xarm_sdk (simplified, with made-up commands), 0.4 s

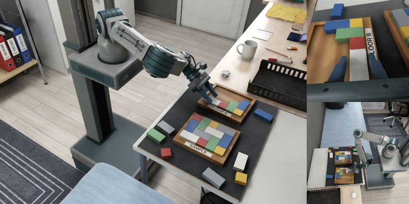R 526 126 58, 80 -6 -59, -7 -100 0, 43. Base. Camera 797 -791 852, -41 62 -67, 84 55 0
arm.set_servo_cartesian([526.3, 125.8, 57.6, -179.9, -53.8, -4.2])
arm.set_gripper_position(334)
base.move(0.0, 0.0, 0.0)

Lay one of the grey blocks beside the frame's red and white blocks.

arm.set_servo_cartesian([542.4, 81.7, 98.4, -180.0, -53.8, -5.3])
arm.set_gripper_position(380)
